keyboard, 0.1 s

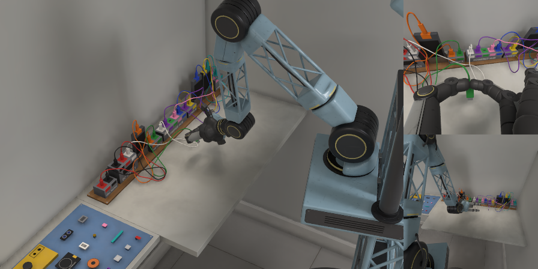R -54 1344 1753, -61 56 57, 68 0 73, 0, tips 0 -13 158, 30 118 163, 0 7 161, -30 118 163. Base. Camera 2290, -1 61 79, 100 2 0

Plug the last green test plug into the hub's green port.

> a6 w18 i3 q1 j4
